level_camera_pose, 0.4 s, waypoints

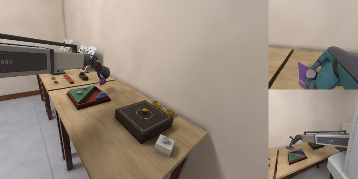R -210 325 943, -29 81 52, 87 0 49, 5, tips 15 29 122, 15 65 122, 7 32 70, -8 29 65, -17 31 57. Base. Camera 448, 4 40 92, 99 -11 0
R447581486471581552587500549005t500500500i500500500m500500500r500500500l500500500 B500500500

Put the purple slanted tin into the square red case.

R442582465454581538563500577000t502516495i502484496r500500499l501499502
